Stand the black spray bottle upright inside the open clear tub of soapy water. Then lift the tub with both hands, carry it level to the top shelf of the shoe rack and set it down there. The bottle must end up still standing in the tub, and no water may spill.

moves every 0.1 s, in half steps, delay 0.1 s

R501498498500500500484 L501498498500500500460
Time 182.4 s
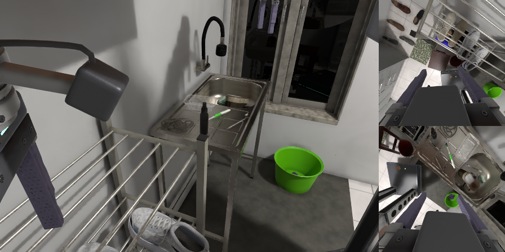C533 R575560507500600500479500598080e588498485 L473560279500600500479500598080e498498284

R497498495 L508498509500502500460
R490498491499502502500 L519498527501506503460
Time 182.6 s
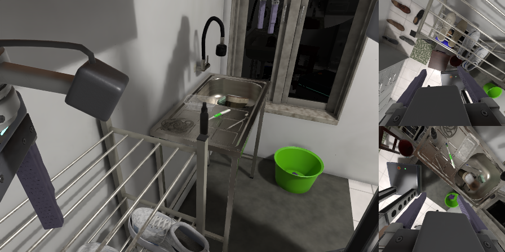C533 R575560507500600500479500598080e588498485 L473560279500600500479500598079e498498284

R482498484501506504500 L536498553501510504461
R475498480500508506500 L552498575502514507500
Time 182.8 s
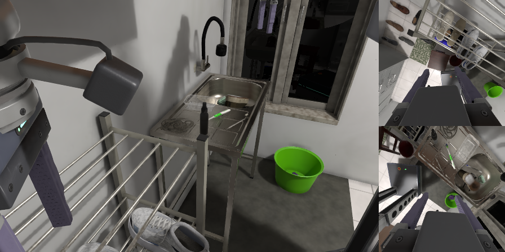C533 R574560506500600500480500598069e587498484 L475560281500600500481500598066e500498286

R470498474500508506500 L560498590502518507500
R468498473500510506500 L563498595502520507500
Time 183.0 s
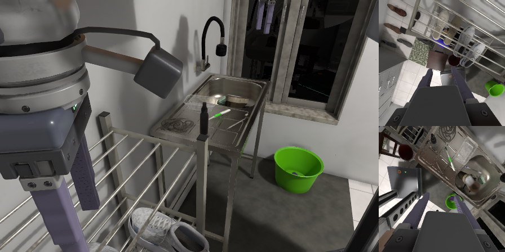C533 R571560504497600500483499599064e586498483 L481560291497600501487499599043e506498292

R467498471500510506500 L560498596502520507500
R467496471500510506500 L558498596502518507500
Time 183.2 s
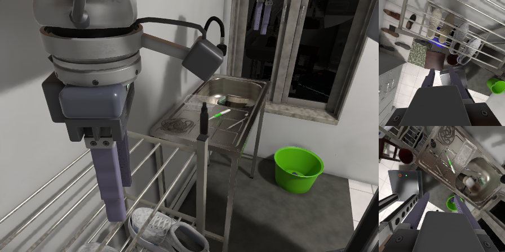C533 R567560501495600500487499599064e585498480 L487560300494600502494498600036e514498300

R469496472500510506500 L554498596502518507500
R468496473500510506500 L551498599502520507500
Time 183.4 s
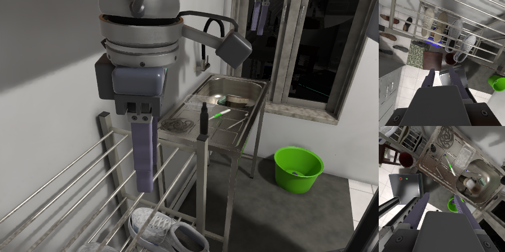C533 R564560498493600501490499599064e583498478 L493560310492600502500498600036e521498308

R467496473500508506500 L548498601502520507500
R467496473500508508500 L543496603502518507500
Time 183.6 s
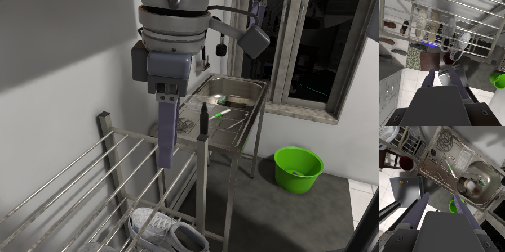C533 R562560496492600501492498600064e582498475 L497560318490599503506497600036e528498316

R467496471500510508500 L540496607505518506500
R469496472500510506500 L536496605505518506500
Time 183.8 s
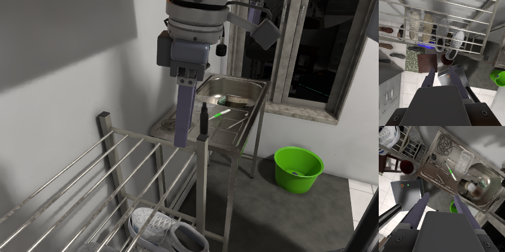C533 R557560493488599501496498600064e580498473 L503560331488599505514497599036e534498324

R467496471500508506500 L534496607502520507500
R467496473500508506500 L531496608502520507500
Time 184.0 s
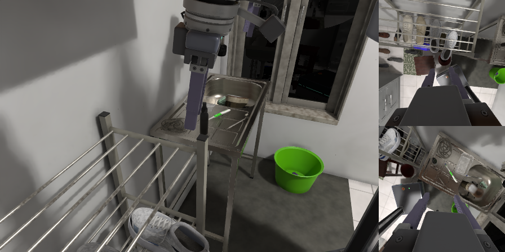C533 R554560490487599502500498600064e579498470 L507560342486599507520496598036e539498332

R467496473500510506500 L531496608502520507500
R468496473500510506500 L533496609504520508500
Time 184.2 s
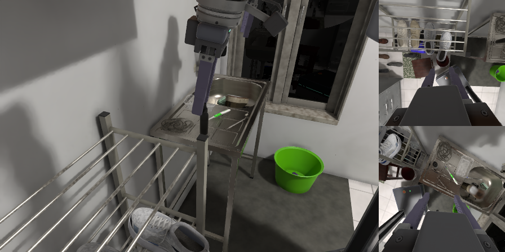C533 R551560488485599502502498600064e578498468 L509559350484598507526497597036e543498341

R469496472500510508500 L533496609504520508500
R469494472500508508500 L531496608504518508500
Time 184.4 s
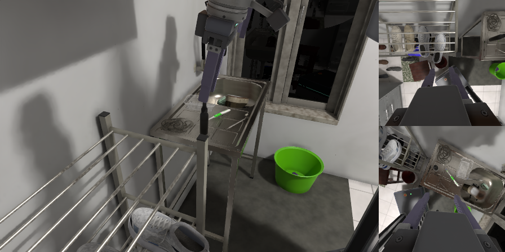C533 R547559485483598503506498600064e576498466 L513559364482598510534497594036e547498349

R467494473500508506500 L531494608502518507500
R467494473500508506500 L531494608502520507500
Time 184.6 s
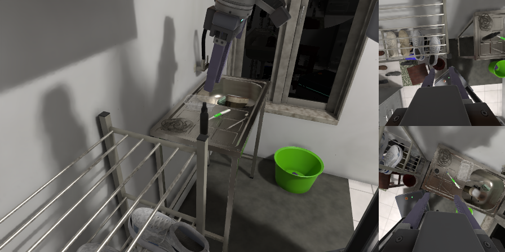C533 R544559483480598503509498600064e575498463 L516559376480597512540497592036e551498357

R467494473500510506500 L531494608502520507500
R467494471500510506500 L531494608504520508500
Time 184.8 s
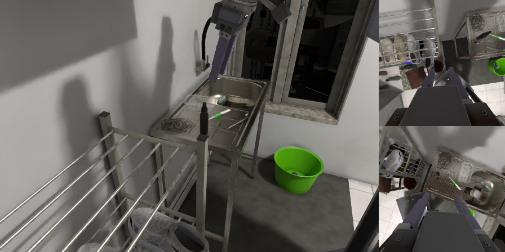C533 R541559480478597504513499599064e573498461 L520558387479597513547498589036e555498365

R469494472500510506500 L532494606505518506500
R469494472500508506500 L532494606503518505500
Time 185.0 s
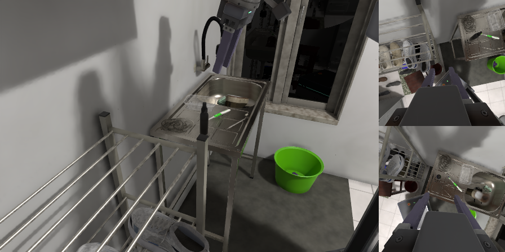C533 R537559477476597505516499599064e572498458 L523558398477596516552498585036e558498373

R470494474500508506500 L530494599502518507500
R474494477500508506500 L527494590502516507500
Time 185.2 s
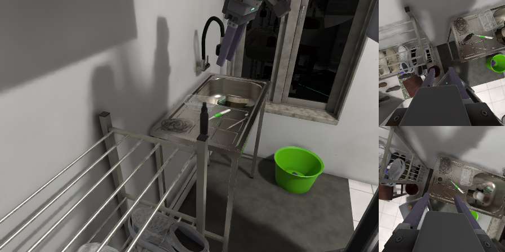C533 R534558475474596506519499598064e570498456 L526558409476596518558499582036e561498381

R479494481498506506500 L521494567503512505500
R485496487499504504500 L514496544501508503500
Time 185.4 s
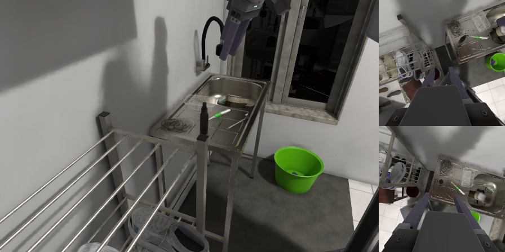C533 R531558473472596507522499598064e569498454 L529557418475595519562500579036e564498388

R492496491 L506498521502504501500
L502498507
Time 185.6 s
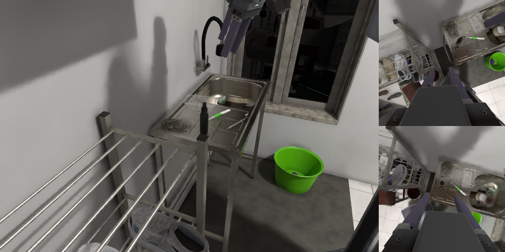C533 R530558472472596507523500597064e568498453 L530557422475595520564501577036e565498392

hold
hold
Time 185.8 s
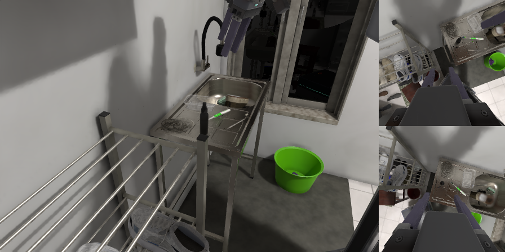C533 R530558472471596507523500597064e568498452 L530557422475595521564500577036e565498393

hold
hold
hold
R501498496
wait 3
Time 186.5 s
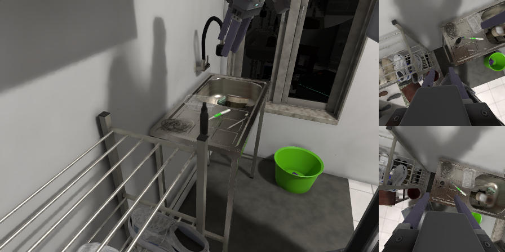C533 R530558472471596506523500597064e568498452 L530557422475595521564500577036e565498393

L501500498
R499504497e501508498 L501506498e500508500
R499514497e501516498 L501514498e500516500
R501522498e501524498 L501524498e500524500
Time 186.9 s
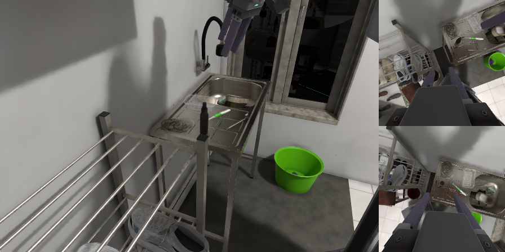C533 R530558472471596506523500597064e568498452 L530557422475595521564500577036e565498393

R501528498e501532498 L501530498e500532500
R501536496e501538498 L501536496e500538500
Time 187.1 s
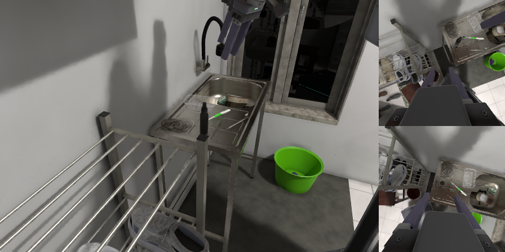C533 R530561472471596507523500597064e568500452 L530560422475595521564500577036e565500393

R501544496e498544499 L501544496e498544499
R501550498e496546501 L499552497e495546503
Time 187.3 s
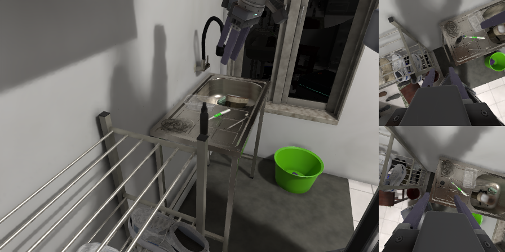C533 R530564472471596507523500597064e568504452 L530563422475595521564500577036e565504393

R501558498e493548502 L499558497e492548506
R499558497e493548502 L501560498e494548505
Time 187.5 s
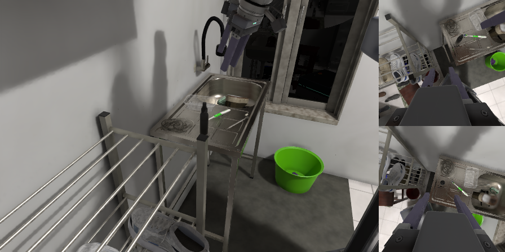C533 R530569472472596506523500597064e568509452 L530568422475595521564500577036e565509393

R499558497e496548501 L501558498e497548503
R501558498e498546499 L501558498e497546501
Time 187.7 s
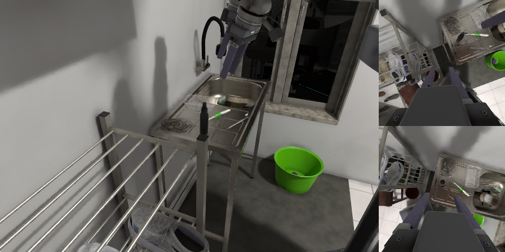C533 R530574472473596506523500597064e567514452 L530574422476595520564500577036e564514393

R501556498e500548500 L501556498e498548499
R501554498e501548498 L501556498e500548500
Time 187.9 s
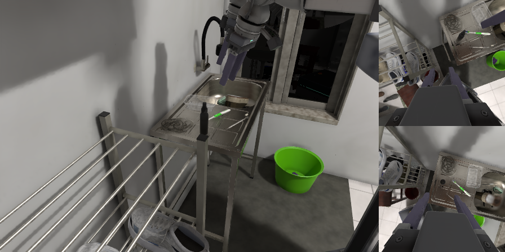C533 R530579472473596506523500597064e567519452 L530579422476595520564500577036e564519394

R501554498e503548499 L501556498e500548500
R501558498e498548499 L501558498e497548501
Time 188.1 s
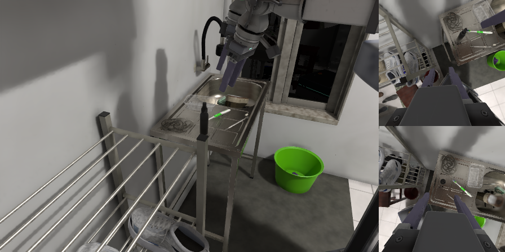C533 R530584472473596506523500597064e567524452 L530584422476595520564500577036e564524393

R501558498e498548499 L501558498e497548501
R501554498e500546500 L499554497e498546499
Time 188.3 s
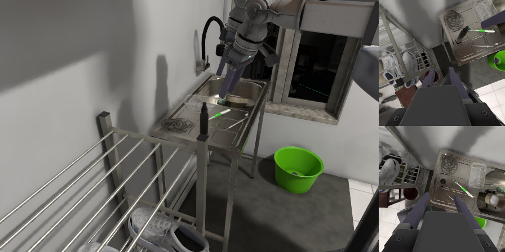C533 R530588472473596506523500597064e567529452 L530587422476595520564500577036e564529394

R501554496e501548498 L499556497e498548499
R501556496e500548500 L501556496e498548499
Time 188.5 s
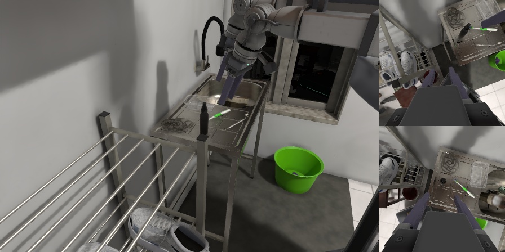C533 R530594472473596506523500597064e567534453 L530594422476595520564500577036e564534394

R501558498e498548499 L501558496e497548501
R501556498e497548501 L501556498e497548501
